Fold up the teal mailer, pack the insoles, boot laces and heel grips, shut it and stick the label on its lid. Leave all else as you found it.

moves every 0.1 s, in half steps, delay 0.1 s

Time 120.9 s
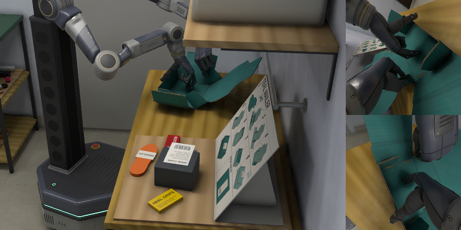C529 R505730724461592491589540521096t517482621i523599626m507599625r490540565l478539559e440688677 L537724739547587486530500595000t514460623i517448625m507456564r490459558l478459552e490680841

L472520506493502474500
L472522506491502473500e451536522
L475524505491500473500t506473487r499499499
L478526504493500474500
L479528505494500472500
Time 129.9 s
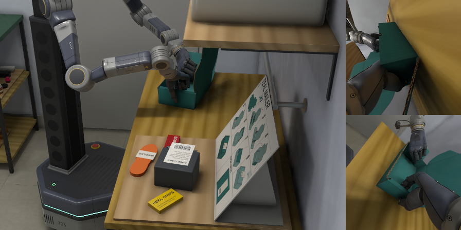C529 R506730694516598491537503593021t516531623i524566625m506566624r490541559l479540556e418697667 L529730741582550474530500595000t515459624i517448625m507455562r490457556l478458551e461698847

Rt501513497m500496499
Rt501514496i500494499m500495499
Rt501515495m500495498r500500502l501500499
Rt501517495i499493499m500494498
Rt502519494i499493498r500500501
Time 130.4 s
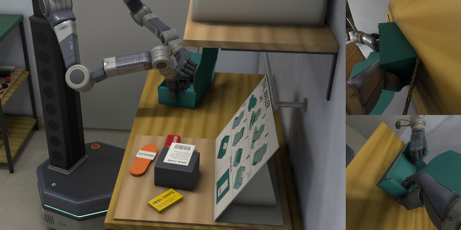C529 R506730694516598490537503593017t516532624i524563625m506563624r490542558l478540555e418697667 L529730741583550474530500595000t515459624i517448625m507455562r490457556l478458551e461698847

Rt502520494i499493498m499494498l500500499
Rt502521493
Rt502522492i499492497m499494497
Rt502523491m500493497
Rr500499500l500500499
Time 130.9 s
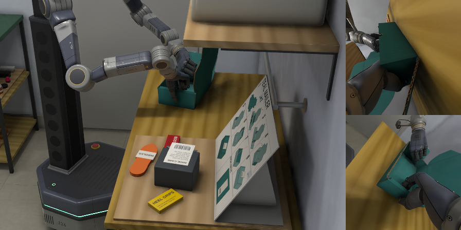C529 R506730694516598490537504593014t516533624i523562625m506562624r490543558l478540554e418697667 L529730741583550474530500595000t515459624i517448625m507455562r490457556l478458551e461698847

Rt503524490i499492497m500493497
Rt503525490i499491497m500492497r500499500
Rt503526489l501501499
Rt503527488m500492496
Rt503528488i498490497m499492496r500499500
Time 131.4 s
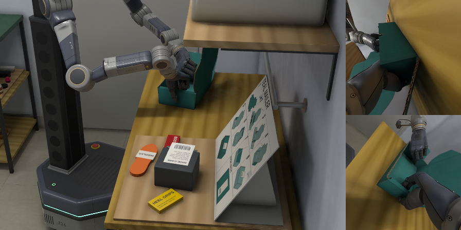C529 R506730693516598490537504593013t516533623i524561624m506561624r490543558l478541553e418696667 L529730741583550474530500595000t515459624i517448625m507455562r490457556l478458551e461698847

Rt504529487i498490496m499491495
Rt504530487i498489496r500499499l500500499
Rt504531486m500490496
Rt504532485m500490495r500499499
R496506500509500491500i498488495
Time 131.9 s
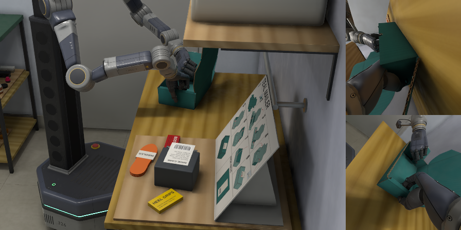C529 R506730693515598489537504593012t516534623i523560624m506560624r490543557l478541552e418696667 L529730741582550474530500595000t515459624i517448625m507455562r490457556l478458551e461698847

R494504499513500479500t505533484m499489495
R493502501515500474500i498487495m499489494l500501499
R493500501517500471500
R494498499522500473500m499488493r500500499
R495496497532502480500
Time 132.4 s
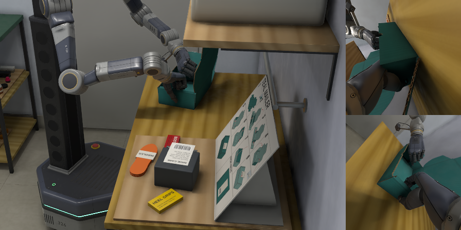C529 R505730693535594499535488593011t516535623i523561625m506561624r490544556l478542551e407704672 L529730741582550474530500595000t515459624i517448625m507455562r490457556l478458551e461698847

R496496496537502485500
R496494494538500486500
R496494494538500486500m500487493
R496494494536502487500
R498494495530502488500t505530485m499485491
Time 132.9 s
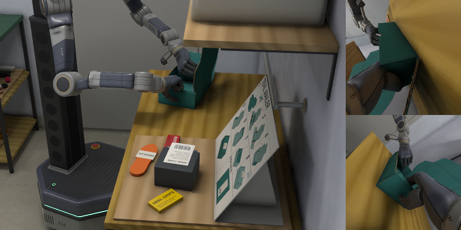C529 R505729692547584527532456584009t515538622i523561625m507562626r490544557l478542551e404707677 L529730741583550474530500595000t515459624i517448625m507455562r490457556l478458551e461698848

R498498499524500492500t506525488i498485494m498482490e497502501
R498496499517500493500
R496494498513498493500
R496492498507498495500
R497492501501498498500
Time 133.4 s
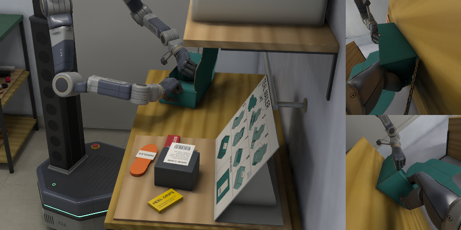C529 R505729692551578536530444577009t513539621i523561624m506563626r490544556l478542551e403708678 L529730741583550474530500595000t516459624i517448625m507455562r490457556l478458551e461698848

R498500499495494506500
R500510500487490516500t509526488i498486495m499481489
R500512500479492519500
R500510504474496516500
R500510509469498513500t507522489i499486494m497482489
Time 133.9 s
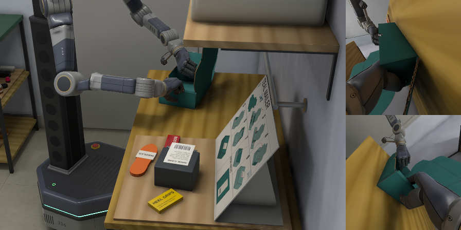C529 R505730691540588525533461586004t515542621i522560624m508562625r490543555l478542551e407704673 L529730741583550474530500595000t516459624i517448625m507455562r490457556l478458551e461698847

R499514511466498514500
R499520511465498516500
R500526513464498518500t505520490i497486494
R500532513464498518500t502522488m502485493e522482482
R499538515464498518500t502522488
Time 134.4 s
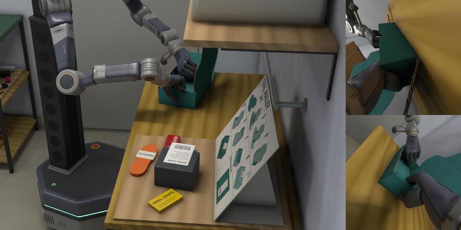C529 R505730691531595499536489593004t517543621i524561625m504563624r491541549l478542551e411700668 L529730741583550474530500595000t516460624i517448625m507455562r490457556l478458551e462698847

R498538513470498514500m501485493
hold
R497532510491496509500
R497524510496496507500
R497522510
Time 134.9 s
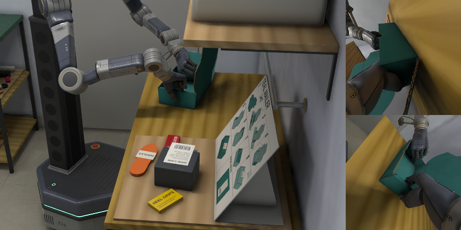C529 R505730691527595488537501593004t517544621i524562625m507563625r491541547l478542551e412699667 L529730741583550474530500595000t516460624i517448625m507455562r490457556l478458551e462698847

R497522510496496507500
hold
hold
L501500503500500500500
hold
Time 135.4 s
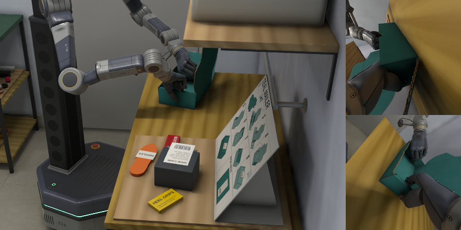C529 R505730691528596489537500593004t517544621i524562625m507563625r490541548l478542551e412699667 L529730741583550474530500595000t516460624i517448625m507455562r490457556l478458551e462698847

hold
hold
L500500500
hold
hold
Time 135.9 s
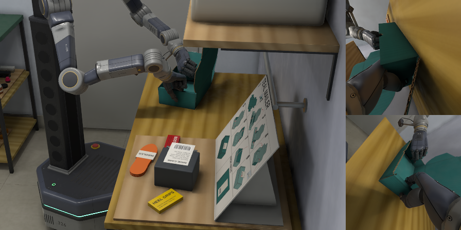C529 R505730691528595489537500593004t517544621i524562625m507563625r490541548l478542551e412699667 L529730741583550474530500595000t516460624i517448625m507455562r490457556l478458551e461699847

hold
Lt504478490i506527485
Lt501491497i502512495
Lt500501500i500499500
Lt500502500i500498500
L501500503t500503500i500497500
Lt500504500i499497500
Lt500510500i499490499m500501504r500501504l501502502
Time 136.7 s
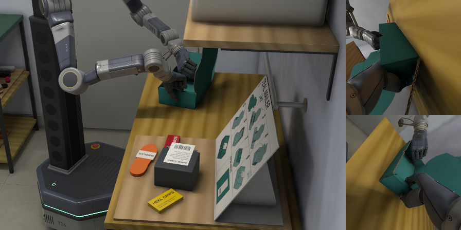C529 R505730691528595489536500593004t517544621i524562625m507563625r490541548l478542551e412699667 L529730741582550474530500595000t516463624i516445626m507455562r490457556l478458551e462698847

Lt499509501i499491500l501502503
Lt499506500m500501508r500502507l501502505
Lt499501500m500500504
Lr500500504
L496488503m499500502r500500502l500500502
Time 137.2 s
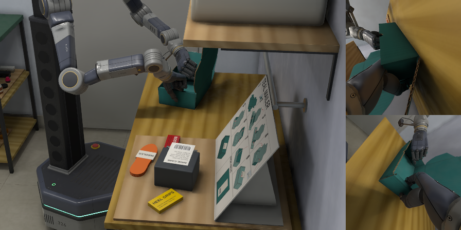C529 R505730691528595489536500593004t517544621i524562625m507563625r490541548l478542551e412699667 L529730741582550474530500595010t515471624i515436626m507456569r490459563l479461556e462698847

L491470504t500502500i500498500m499499503r500500502
L487456509504500511500t500510500i500489500m500500502l500500502
L481452511508500524500t500519500i500481500m500500502r500500502
L477450511511502532500t500524500i500477500m500500502r500501501l500500502
L477450511510502534500m500500502
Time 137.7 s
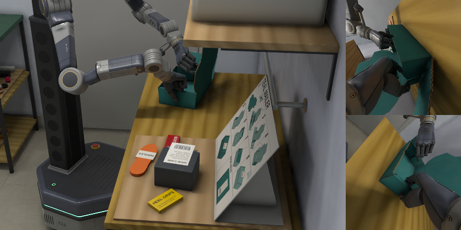C529 R505730691528595489536500593004t517544621i524562625m507563625r490541548l478542551e412699667 L525721743576561476530500595029t515483624i515422626m506456572r490459565l478461559e468693850

L479450514508500533500m500500502
L486452520506498532500l501500500
L496456530499498533500e521464517
L509462540491498531500
L519464547487496531500
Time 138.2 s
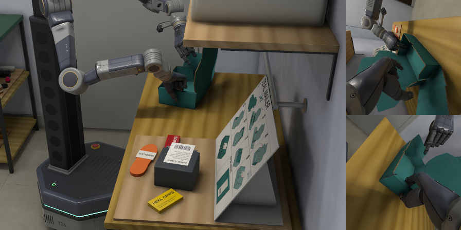C529 R505730691528595489536500593004t517544621i524562625m507563625r490541548l478542551e412699667 L521708749553582479529505596049t515498624i515410626m506456574r490460566l479461560e476682855

L522464549485496530500
L524464550482496531500
L523466552484496532500
L523472552483496529500
L525478553481496529500
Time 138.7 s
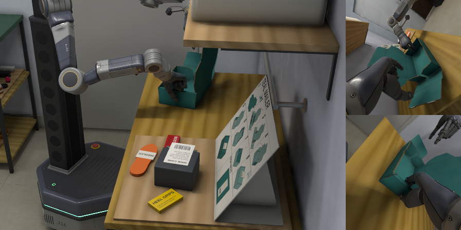C529 R505730691528595489536500593004t517544621i524562625m507563625r490541548l478542551e412699667 L526699762529590468521527594049t515498624i515410626m506456574r490460566l479461559e472681859

L529496557479496528500e483512503
L536514563477496524500e483518498
L541524565473496522500e485524490
L540530567473496522500e494522486
L540532567474496521500e504516484
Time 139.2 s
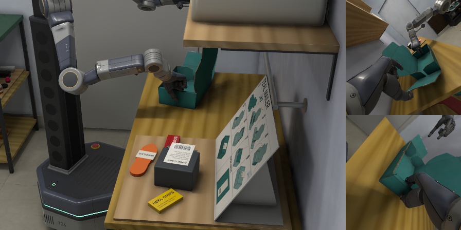C529 R505730691528595489536500593004t517544621i524562625m507563625r490541548l478542551e412699667 L533700776511586450510549587049t515498624i515410626m506456574r490460566l479461559e468685858

L539532564475498519500e515508483
L528522543482498513500
hold
hold
hold
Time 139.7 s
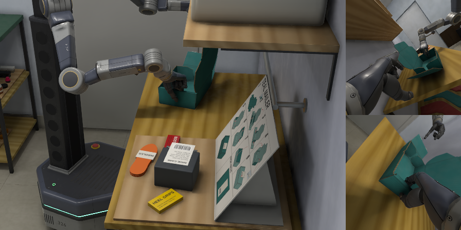C529 R506730691528595489536500593004t517544621i524562625m507563625r490541548l478542551e412699667 L541705788501576435500565576049t515498624i515410626m506456574r490460566l479461559e470687855

hold
Lt500501500i500498500m500500502
Lt500505500i503493500m499497517
Lt500510500i506488500m498481539
Lt500513499i506488499m500449547
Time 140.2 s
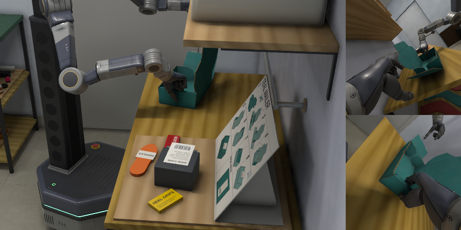C529 R506730691528595489536500593004t517544621i524562625m507563625r490541548l478542551e412699667 L540705788501577436500564577059t515502624i518402626m505454593r490460566l479461559e470687855

Li506492499m501446534
Lt500505499
Lm501479500
hold
L499502502t500498501i500502501m500500499
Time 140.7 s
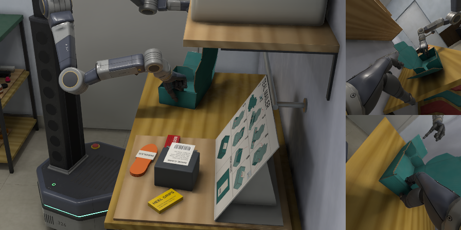C529 R506730691528595489536500593004t517544621i524562625m507563625r490541548l478542551e412699667 L541705788501577436500564577096t515512623i524396625m506396626r490460566l479461559e470687855

L496514500498500499500t500490501i500510500m500511499
L493530496497498496500t500489501i500511500m500512500
L491538496496498494500t500487501i500510499m500511500
L489540495495498493500i500503499
L488538496495498493500i500503500
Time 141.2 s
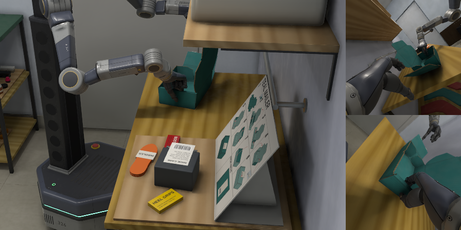C529 R506730691528595489536500593004t517544621i524562625m507563625r490541548l478542551e412699667 L539712788504575434501566575075t515499627i524409625m506409625r490460566l479461559e467690853

L488538496496498494500e482518491
L491540496496498494500t500499501i500506501m500505500e484516492
L491540496495498493500t500501500i500501500m500501500e484518487
L489538495495498493500t500496500i500502500m500502500
L487536494496498494500t500487499i500505500m500505499r500499498l500500498
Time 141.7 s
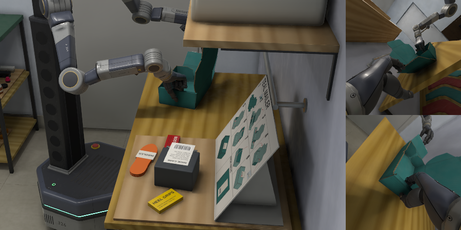C529 R506730691528595489536500593004t517544621i524562625m507563625r490541548l478542551e412699667 L536723786511571430505570571068t515496625i524413625m506413625r490460566l479461559e461697849

L486522475t500500499i500498500m500498500r500500501l500500501
L482502451500502500500t500503499r500500501l500500501
L480480441500506500500l500500501e496506494
L484464443503510499500
L487458446503512499500t500501500
